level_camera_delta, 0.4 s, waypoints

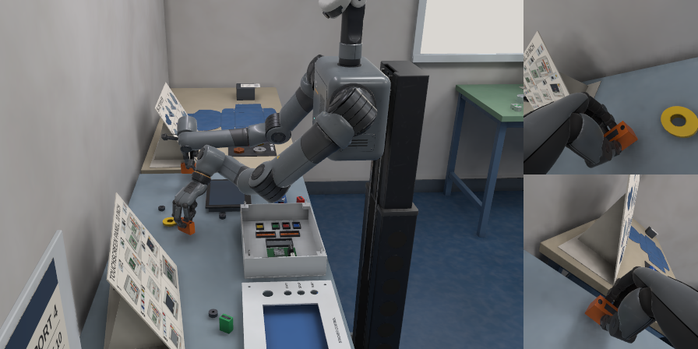R -294 867 2042, -1 100 0, 0 0 100, 16, tips 17 31 122, 25 64 124, 6 64 124, -13 41 60. L -243 866 1566, 0 100 -1, 65 0 76, 16, tips 17 -31 123, 25 -64 125, 6 -64 124, -13 -40 61. Base. Camera 928, 0 41 91, 100 -1 0

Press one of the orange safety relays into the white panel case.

R500500500500500500485t502517494i499490497m500491496r500502497 L500495500500504500486t502486496i499510497m500508497r500499497
